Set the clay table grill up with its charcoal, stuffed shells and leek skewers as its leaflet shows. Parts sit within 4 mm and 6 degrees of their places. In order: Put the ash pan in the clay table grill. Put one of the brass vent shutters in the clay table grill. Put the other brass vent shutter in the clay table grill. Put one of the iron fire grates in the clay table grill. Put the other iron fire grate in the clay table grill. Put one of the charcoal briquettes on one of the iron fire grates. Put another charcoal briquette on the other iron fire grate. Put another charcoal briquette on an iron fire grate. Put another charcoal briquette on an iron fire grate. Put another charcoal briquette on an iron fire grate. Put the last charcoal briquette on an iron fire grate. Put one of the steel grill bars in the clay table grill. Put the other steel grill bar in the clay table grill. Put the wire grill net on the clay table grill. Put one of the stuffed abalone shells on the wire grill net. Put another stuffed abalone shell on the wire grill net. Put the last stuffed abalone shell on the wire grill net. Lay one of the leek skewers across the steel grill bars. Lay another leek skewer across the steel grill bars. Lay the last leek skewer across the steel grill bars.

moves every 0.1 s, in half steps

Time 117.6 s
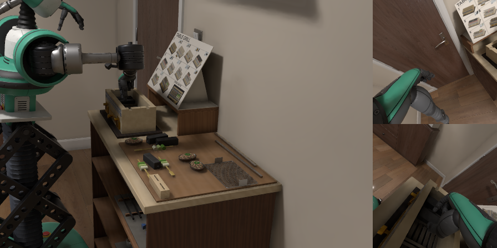C520 R432648746503600494462506592017t515525624i515569625m506545563r490542556l478541551e453578646 L356581821500600500416500446096t515512623i521394624m504394625r487393622l472396602e271567768

R505428481500512500500m500500506r500499506l501499505
R514422455498524501500m500500506r500500505l500499503e509446447
R526434421496536501500t500499500m500500506r500500503l500500502e510442416
R537458393496544501500m500500502r500500502l500500502e506450392
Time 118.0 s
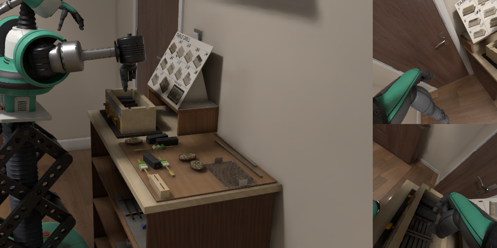C520 R435633738502600493477507597017t515524624i516570625m507544571r490540562l478539555e455568636 L356581821500600500416500446096t515512623i521394624m504394625r487393622l472396602e271568768

R544480374496548500500m500500502r500500502e500464375
R546498367496550500500m500500502r500500502e491484370
R548506367496550501500r500500502l500500502e481500367
R548516367494550502500r500500502e473514373
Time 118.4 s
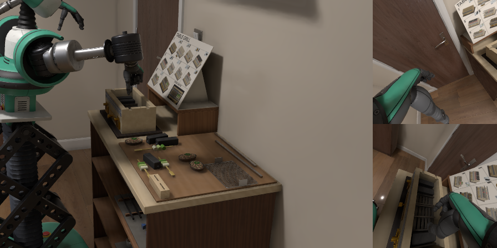C520 R444630713500600492511508599018t515524624i516570625m507544573r490540565l478539558e453564610 L356580820500600500416500446096t515512623i521394624m504394625r487393622l472396602e271567768

R549522368494550502500m500499501e463522375
R549524368494550502500l501500501e452530381
R549526368494550502500e442538383
R549528368494550502500e431546392
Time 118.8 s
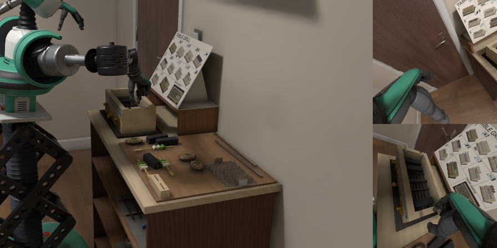C520 R454635687495599490543511589017t515524624i516570625m507543574r490540566l479539559e444570585 L356581821500600500416500446096t515512623i521394624m504394625r487393622l472396602e271568768

R549532368496550501500e423550399
R548534367496550501500
R546536367494548502500
R544538368495546504500
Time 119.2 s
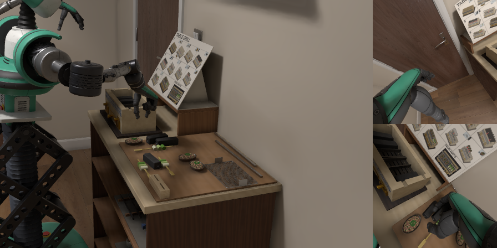C520 R463641661491599492571512570017t515524624i516570625m507543574r490540566l479539559e427580566 L356581820500600500416500446096t515512623i521394624m504394625r487393622l472396602e271568768

R541540367497540503500
R539542366496530501500e402540453
R534544370496518501500e405538463
R531544378
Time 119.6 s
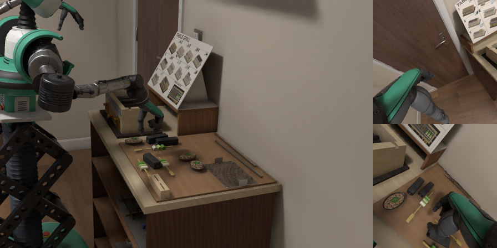C520 R471649636487599493584515553017t515524624i516570625m507543574r490540566l479539559e408589556 L356581820500600500416500446096t515512623i521394624m504394625r487393622l472396602e271568768

R526538397
R517528424
R510516455499500498500
R503508481
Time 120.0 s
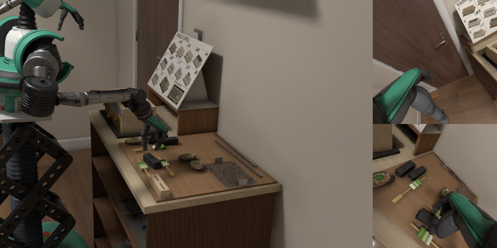C520 R475655619487599493584515552017t515524624i516570625m507543574r490540566l479539559e398590554 L356580820500600500416500446096t515512623i521394624m504394625r487393622l472396602e271568768

hold
hold
hold
R500508500t500498500i500502500
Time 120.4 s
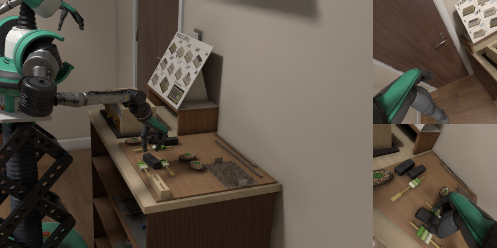C520 R475655619487599493584515552017t515524624i516570625m507543574r490540566l479539559e398590554 L356581820500600500416500446096t515512623i521394624m504394625r487393622l472396602e271568768

R500518500500498500500e506506504
R500532500
R503536501
R500532500
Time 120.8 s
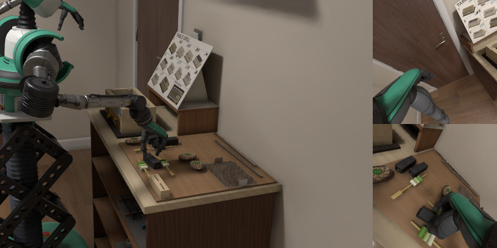C520 R475661619487599492584515553020t515522624i516572625m507543574r490540566l479539559e399590554 L356581820500600500416500446096t515512623i521394624m504394625r487393622l472396602e271568768

R500520500
hold
R500502500
hold
hold
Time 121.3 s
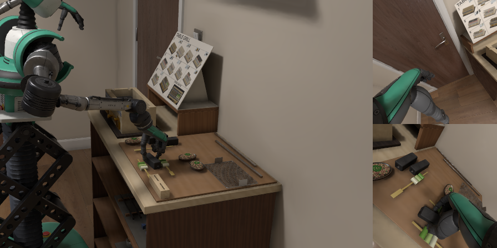C520 R475663619487599492584515553020t515522624i516572625m507543574r490540566l479539559e400590554 L356581820500600500416500446096t515512623i521394624m504394625r487393622l472396602e271568768

Rt500504500i499495500
hold
Rt500504500i500495500
Rt500499500i500494500
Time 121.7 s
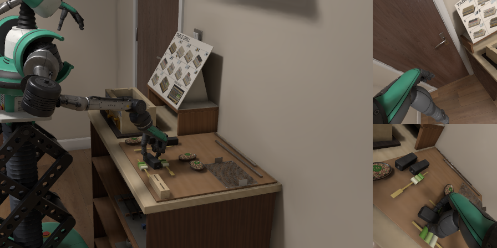C520 R475663619487599492584515553015t515525624i515568626m507543574r490540566l479539559e400590554 L356581820500600500416500446096t515512623i521394624m504394625r487393622l472396602e271568768

Rt500502500i500496499
Rt500508498i501492497m500500498r500500498l500500498
Rt501515496i502488496m500500497r500500497
Rt502516496m500500497r500500497l501500497
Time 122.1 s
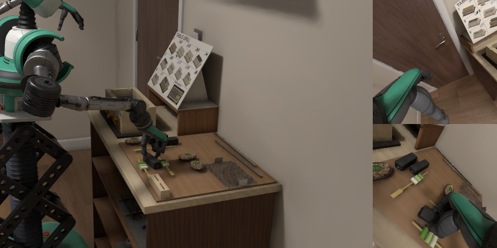C520 R475663619487599492584515553014t515525624i515566625m507543572r490540564l479539557e400590554 L356581820500600500416500446096t515512623i521394624m504394625r487393622l472396602e271568768

R500496500i502488497m500500497r500500497
R500488500t501514497m500500497r500500497l501500498
R498474512500496500500t501513497m500500497r500500497l500500498
R492456529498488501500t501512497i502487496m500500497r500500497l500500498
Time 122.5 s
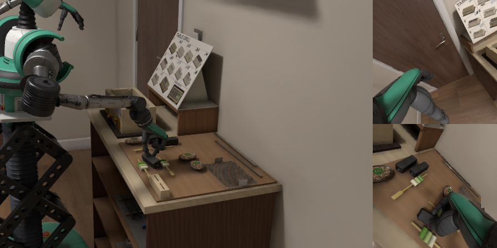C520 R474660620487599492583515554000t516536622i517556623m507543568r490540560l479540555e400590554 L356581820500600500416500446096t515512623i521394624m504394625r487393622l472396602e271568768

R482444557498474501500t500505499i500495499m500500497r500500497l500500498e519498503
R474438586500462500500t500502500i500498500m500500497r500501498l500501498e539496510
R467440610500452500500t499491503i498509504m499500508r500500507l500500506e561488517
R471452600501458502500t499496503i499505503l500499507
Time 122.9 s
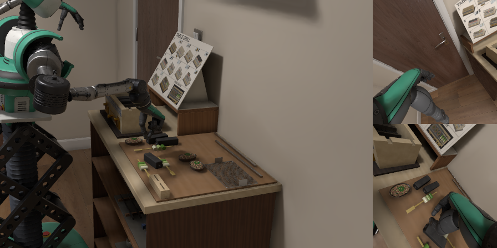C520 R469648638490599489565515574001t515534623i516558624m506543570r491540563l479539556e407589556 L356580820500600500416500446096t515512623i521394624m504394625r487393622l472396602e271568768

R482474557501476502500t499499502i499502502
Rt500504501i501496501
Rt500505500i501496500
R499500498500500500500t500505500i501494500
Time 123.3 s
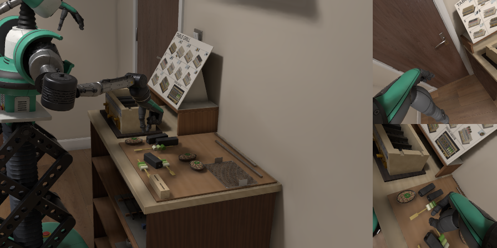C520 R468646642490599488561515578000t515537624i517556626m506543575r490540566l479539560e412587558 L356581820500600500416500446096t515512623i521394624m504394625r487393622l472396602e271568768

Rt500501500i500496500
Rt500493500i499508499
Rt500486500i499515499
Rt500484500i499519499
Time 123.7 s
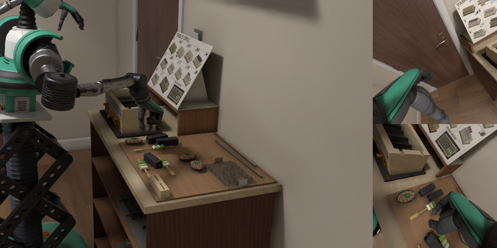C520 R468646642490599488561516578009t515529624i516564625m506543575r490540566l479539560e412587558 L356581821500600500416500446096t515512623i521394624m504394625r487393622l472396602e271568768

Rt500488500i499513500
Rt500494500
hold
hold
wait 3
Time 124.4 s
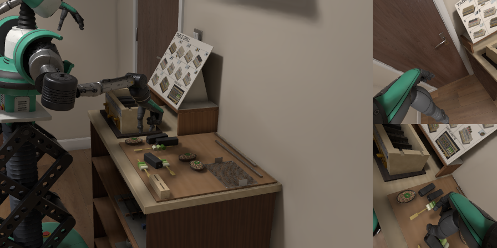C520 R468646642490599488561516578023t515520624i515573625m506543575r490540566l479539560e412587558 L356581820500600500416500446096t515512623i521394624m504394625r487393622l472396602e271568768

R504502488502506499500
R510506470505512496500
R516514444510524492500
R521520425513532488500
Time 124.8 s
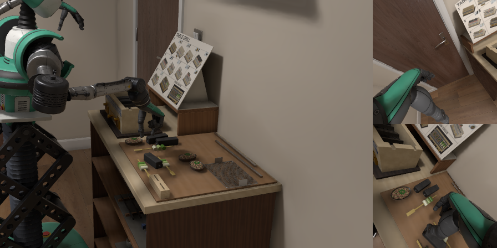C520 R470648635493600493570510571022t515520624i515573625m506543575r490540566l479539560e406589556 L356581821500600500416500446096t515512623i521394624m504394625r487393622l472396602e271568768

R525530417512534487500e419528485
R526534421508530488500e434524492
R520530438506520493500e455516496
R513520458503510497500
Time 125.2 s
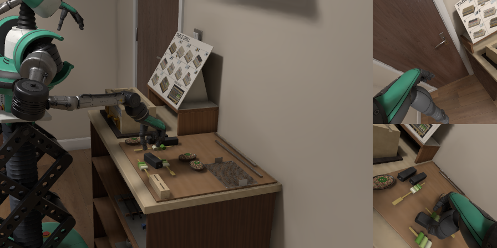C520 R475654621498600500581501558023t515520624i515573625m506543575r490540566l479539560e392593553 L356580820500600500416500446096t515512623i521394624m504394625r487393622l472396602e271568768

R507512480
hold
hold
hold
R500508500
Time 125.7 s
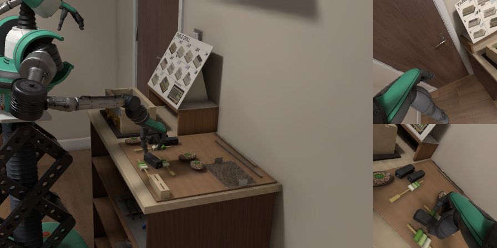C520 R476655619499600500582501558023t515520624i515573625m506543575r490540566l479539560e391593553 L356581820500600500416500446096t515512623i521394624m504394625r487393622l472396602e271568768

R500518500
R500532500
R500538500
R500532500
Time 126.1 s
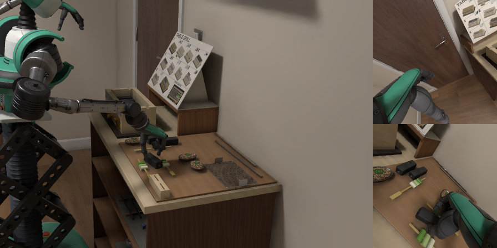C520 R476661619499600500582501558023t515520624i515573625m506543575r490540566l479539560e393592553 L356581820500600500416500446096t515512623i521394624m504394625r487393622l472396602e271568768

R500520500
R500508500e501506502
hold
hold
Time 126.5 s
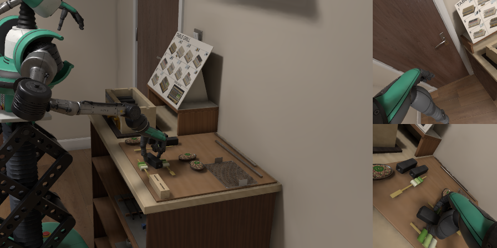C520 R476663619499600500582501558023t515520624i515573625m506543575r490540566l479539560e393593553 L356580820500600500416500446096t515512623i521394624m504394625r487393622l472396602e271567768

hold
R500500500
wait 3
R499500498
hold
R500500500
hold
hold
R500500500t500506500i500496500
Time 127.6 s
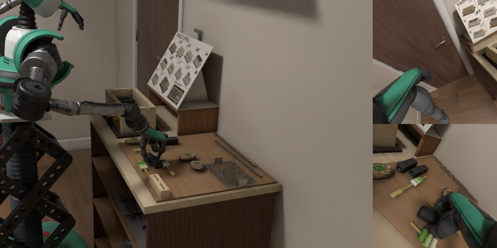C520 R476663619499600500582501558023t515520624i515573625m506543575r490540566l479539560e393593553 L356581820500600500416500446096t515512623i521394624m504394625r487393622l472396602e271567768

hold
Rt500506500i500496500
Rt500505500i500496500
Rt500502500i500495500
Rt500502499i500498499
